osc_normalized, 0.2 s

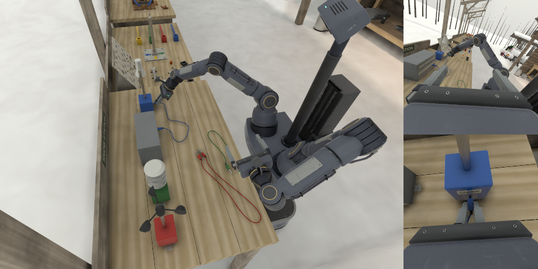R 635 -499 48, 62 0 -78, 0 -100 0, 13. L 372 173 366, 2 -100 -7, -97 -3 25, 110. Base. Camera 668 622 1010, -19 -62 -76, -97 26 3

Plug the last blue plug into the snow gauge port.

[0.074, 0.004, 0.006, 0.000, 0.000, 0.000, 1.00, -0.002, 0.001, 0.001, 0.000, 0.000, 0.000, -1.00, -0.001, 0.000, -0.001]
